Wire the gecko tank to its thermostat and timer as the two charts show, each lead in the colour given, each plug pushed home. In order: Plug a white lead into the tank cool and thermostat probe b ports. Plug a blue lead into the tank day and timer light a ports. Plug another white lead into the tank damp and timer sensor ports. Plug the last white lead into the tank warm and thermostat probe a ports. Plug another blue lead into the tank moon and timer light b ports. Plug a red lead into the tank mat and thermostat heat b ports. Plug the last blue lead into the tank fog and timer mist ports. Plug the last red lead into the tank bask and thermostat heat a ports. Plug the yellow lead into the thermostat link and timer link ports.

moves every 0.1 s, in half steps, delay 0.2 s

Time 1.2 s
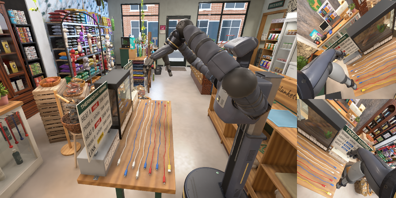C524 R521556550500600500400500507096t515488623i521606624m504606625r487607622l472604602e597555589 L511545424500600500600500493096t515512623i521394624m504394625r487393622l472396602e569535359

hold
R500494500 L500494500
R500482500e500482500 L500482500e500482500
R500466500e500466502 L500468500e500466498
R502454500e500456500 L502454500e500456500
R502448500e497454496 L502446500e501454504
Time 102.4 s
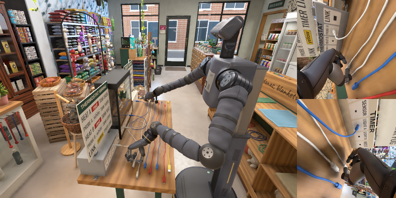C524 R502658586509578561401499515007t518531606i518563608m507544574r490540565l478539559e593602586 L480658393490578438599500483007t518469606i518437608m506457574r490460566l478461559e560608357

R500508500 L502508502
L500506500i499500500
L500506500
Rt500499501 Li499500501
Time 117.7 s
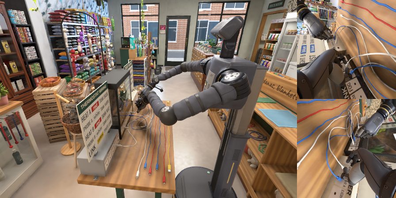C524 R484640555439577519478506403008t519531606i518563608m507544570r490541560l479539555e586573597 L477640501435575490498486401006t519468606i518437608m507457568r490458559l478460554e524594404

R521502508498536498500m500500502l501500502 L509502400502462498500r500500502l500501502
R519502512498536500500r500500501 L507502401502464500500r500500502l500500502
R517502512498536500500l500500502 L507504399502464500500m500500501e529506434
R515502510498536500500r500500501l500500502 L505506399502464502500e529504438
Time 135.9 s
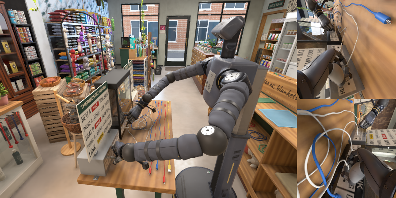C524 R463649480430571507489499401001t520535605i519557607m506545563r490543556l478542551e546589558 L455649393434575508488500401004t520466604i518439607m507455563r490457556l478458551e549579345

R479502510 Lt498501502m500500506r500503505l501502504
Lt499501501i500499500m500501505r500502503l501502503
Lm500500502r500501503l501501503
L494504501m500500502r500500502
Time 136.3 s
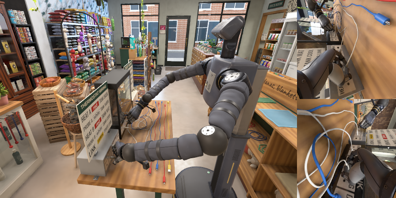C524 R463649480430571507489499401001t520535605i519557607m506545563r490543556l478542551e546589558 L455649393434575507489500401005t518467606i518438607m507456570r490460561l478461555e550579345

L490506503r500500502
Lr500500502l500499501
L494506501r500499501
Lr500499501l500499501
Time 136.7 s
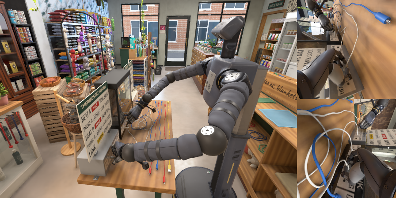C524 R463649480430571507489499401001t520535605i519557607m506545563r490543556l478542551e545589558 L455649393434575507489500401006t518468606i518437607m507456574r490461565l479462558e549579345

Ll500500501
Lt500498500i500502500
Lt500495500i500504500
Li500504500
Li501505500
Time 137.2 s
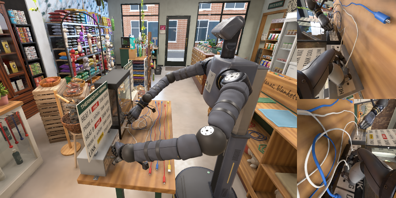C524 R463649480430571507489499401001t520535605i519557607m506545563r490543556l478542551e546589558 L455649393434575507489500401004t518467606i518439607m507456574r490460566l479461559e549580346

Lt500501499i500501499
Lt501493495i502509495m500500498r500500498l500499498
Lt502485490i503515490m500500497r500500497l501500497
Lt503480488i504518488m500500497
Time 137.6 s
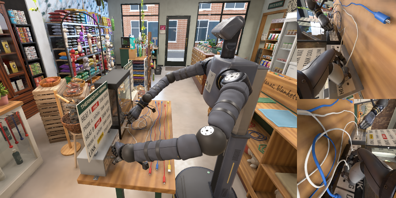C524 R463649480430571507489499401001t520535605i519557607m506545563r490543556l478542551e545589558 L455649393434575507489500401002t518465606i518441608m507456574r490460566l479461559e549580346

Lt502485491i503515491m500500497r500500497l501499497
Lt501488494i502513493m500500497r500500497l501499498
Lt501493497i502509496m500500497l500500498
L494500501m500500497r500500497l500500498
